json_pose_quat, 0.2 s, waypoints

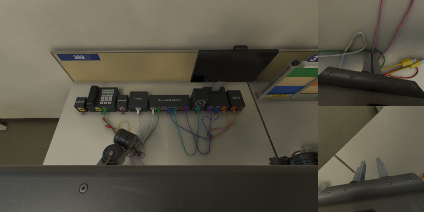R 197 -530 75, 0 1 -100, 42 91 1, 30. L 306 144 13, 0 0 -100, -63 77 0, 2. Base. Head 0 60. Camera 117 0 829, 50 0 -87, 0 -100 0
{"right": {"position": [0.197, -0.530, 0.075], "rotation": [0.002, -0.215, -0.977, -0.003], "gripper": 0.030}, "left": {"position": [0.306, 0.144, 0.013], "rotation": [0.000, -0.335, 0.942, -0.001], "gripper": 0.002}, "base": [0.000, 0.000, 0.000], "head": [0.001, 1.046]}

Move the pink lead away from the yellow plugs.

{"left": {"position": [0.296, 0.124, 0.073], "rotation": [0.000, -0.331, 0.944, -0.001], "gripper": 0.000}, "base": [0.000, 0.000, 0.001], "head": [0.000, 1.044]}
